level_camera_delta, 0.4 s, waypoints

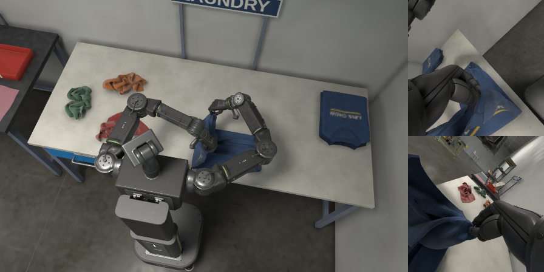R 84 1432 858, -19 98 3, -96 -19 18, 1, tips 14 36 103, 16 50 106, 3 49 106, -10 41 103, -23 43 92. L 47 1434 648, -19 98 3, -96 -20 18, 0, tips 15 -38 102, 18 -50 106, 4 -48 105, -10 -43 102, -24 -45 92. Base. Camera 2467, 2 89 45, 100 -2 0

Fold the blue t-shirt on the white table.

R522518497504500517499t501516493i500485494m500493497r500500500l500501500 L521517496503500517500t501486494i499512495m500505498r500499500l500500500 B500501500
